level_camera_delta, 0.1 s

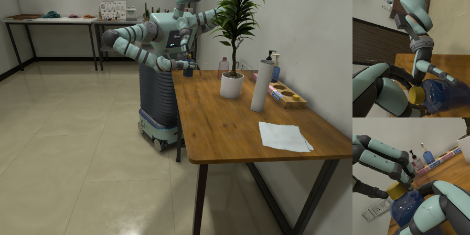R 83 376 1317, 42 21 88, 91 0 -43, 79, tips 13 -6 104, 17 84 105, 4 85 105. L 79 325 1312, 42 89 -19, 31 6 95, 41, tips 12 -13 105, 20 -66 106, 6 -66 105. Base. Camera 1180, 1 49 87, 100 -2 0

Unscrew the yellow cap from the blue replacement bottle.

R506500511500500500490t499505500i500494500m500495500 L500501501490512470504t500503500i500497500m500497500
